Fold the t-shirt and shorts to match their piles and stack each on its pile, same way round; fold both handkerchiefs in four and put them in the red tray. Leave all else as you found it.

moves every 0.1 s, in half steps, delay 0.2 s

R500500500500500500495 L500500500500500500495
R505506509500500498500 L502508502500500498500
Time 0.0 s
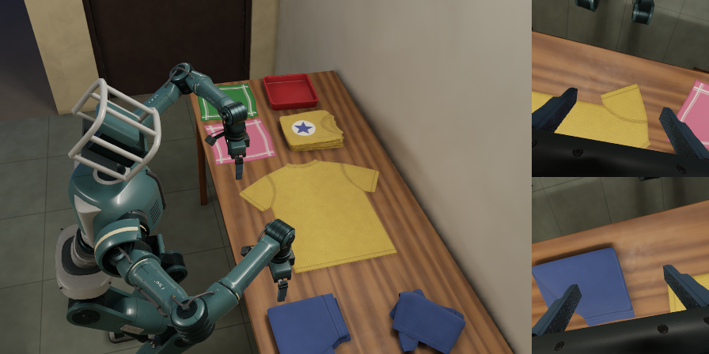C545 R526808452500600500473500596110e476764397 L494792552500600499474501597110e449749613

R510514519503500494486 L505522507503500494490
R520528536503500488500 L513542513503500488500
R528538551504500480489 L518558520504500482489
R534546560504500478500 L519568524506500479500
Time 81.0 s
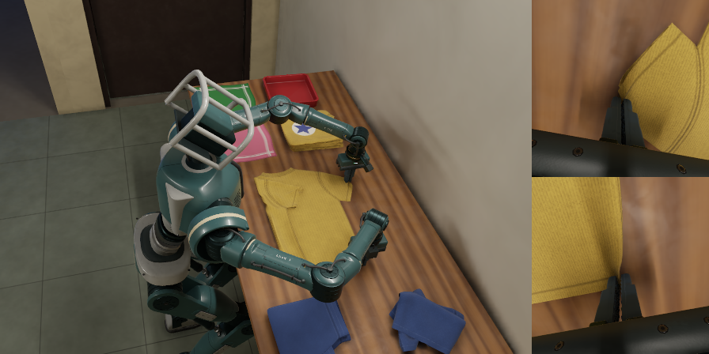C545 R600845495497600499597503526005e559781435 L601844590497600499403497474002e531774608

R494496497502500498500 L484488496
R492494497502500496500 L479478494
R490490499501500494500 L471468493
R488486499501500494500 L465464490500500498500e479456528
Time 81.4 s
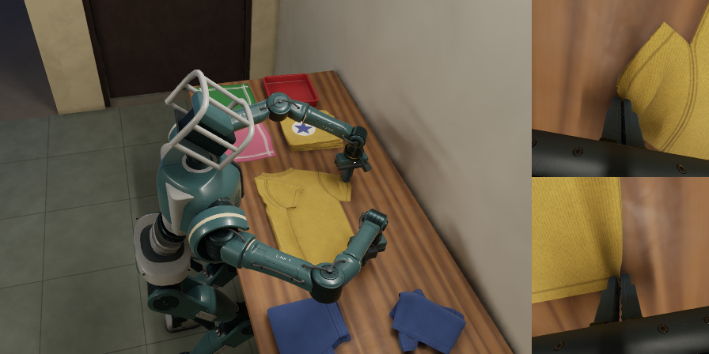C545 R599845494498600500597502526005e558780435 L599843589497600499403497474002e530773610

R486486496503500494500 L463460490
R486486496503500494500 L459458487
R486486496501500494500 L457458487
R486484496501500494500 L457458489500500500500
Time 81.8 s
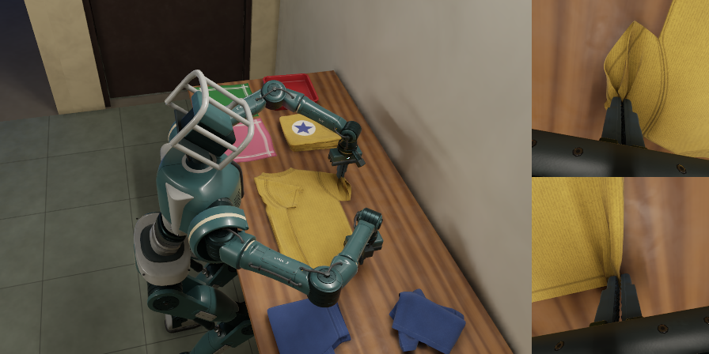C545 R597842494502600501597498526005e556779431 L591835587498600500403498474002e525764616

R486484496501500494500 L459456489
R486486496503500494500 L459456487
R486486496503500494500 L459456487500500498500
R486486496501500494500 L459458487
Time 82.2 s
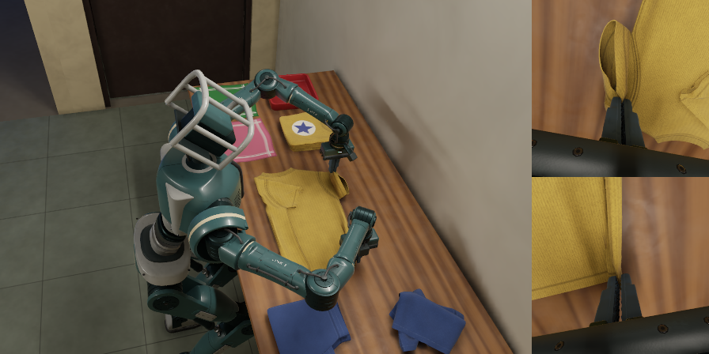C545 R594838493507600502596493526005e554778428 L582826585499600500403499474002e519757621

R486484496501500494500 L457456487
R486484496501500494500 L457456487500500500500
R484486496503500494500 L457458489e469468511
R484488496503500492500e486488482 L457466489500500498500
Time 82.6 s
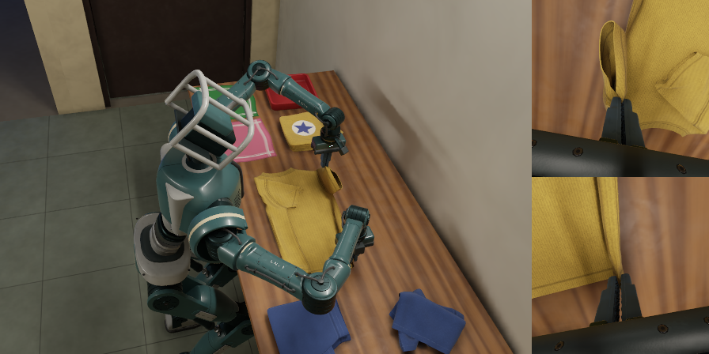C545 R591835492511599503596489526005e552777425 L573816582500600500403500474002e513751625

R482492496503500488500e484492480 L455480487501500494500
R480496496504500482500 L455494485503500490500
R479502494504500482500 L455504485503500490500
R483506494504500482500 L455512487503500490500
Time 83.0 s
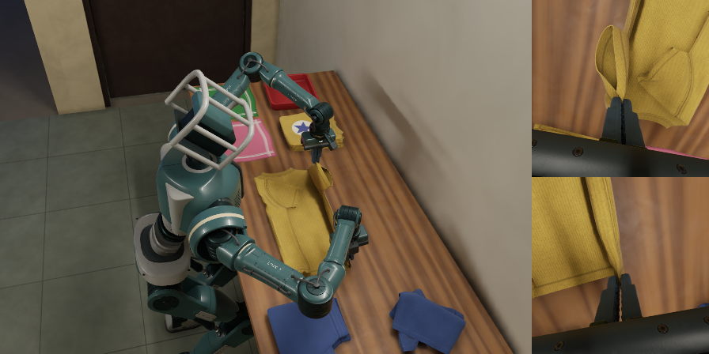C545 R587833492518598505595481525005e549776421 L564810580503600501403503474002e506745628

R489508495504500484500 L457526489501500490500
R490508497504500484500 L461538488501500490500
R490508497504500484500 L461542488503500492500
R490510497506500487500 L461542490503500492500
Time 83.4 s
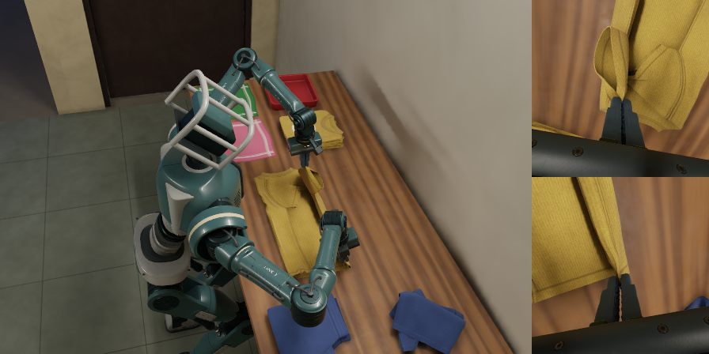C545 R584834491531595508592468524005e545777416 L555814577511599503404511474002e501743632

R490510497506500487500 L459540489501500490500
R490508497504500486500 L459538489501500490500e494496501
R492508497504500484500 L461536488503500490500
R492508497504500486500 L461536488503500492500
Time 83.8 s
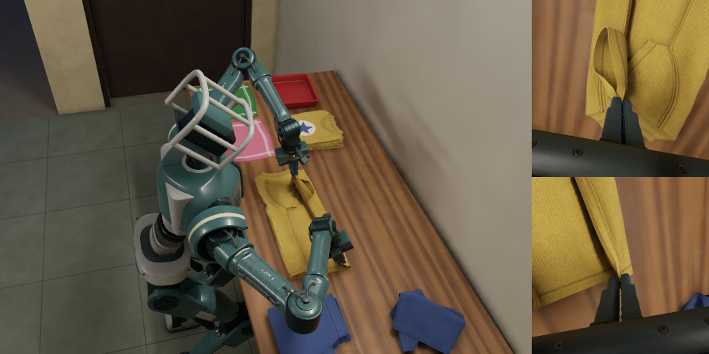C545 R582836490541591511588458523005e542779412 L546823575517598504405518474002e499744633

R492508497504500486500 L463536490503500492500
R492506499503500488500 L467534492501500492500
R492508497503500490500 L471528491501500492500
R494506497501500490500 L475524491501500494500
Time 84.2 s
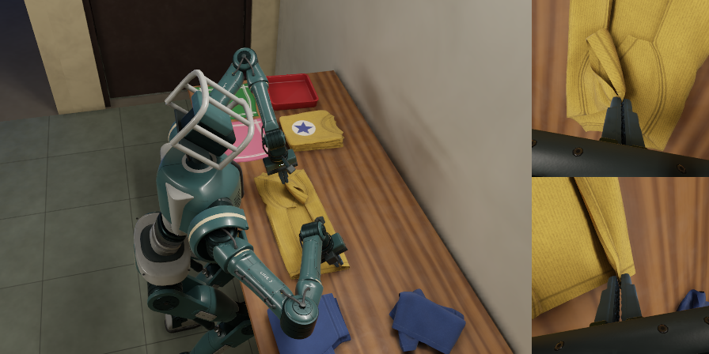C545 R580837490551585514582447522005e538781409 L537832573524597506406525475002e501744632

R494504499501500492500 L479520494502500496500
R496504500503500494500 L482518496502500496500
R496502500502500496500 L488512497
R498502498500500496500 L492508497
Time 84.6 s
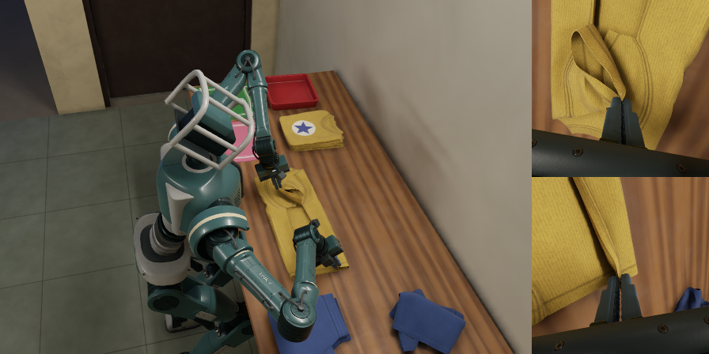C545 R578838489555582515579443521005e537782408 L533836571527596507407528475002e503744631

hold
R500500500
hold
hold
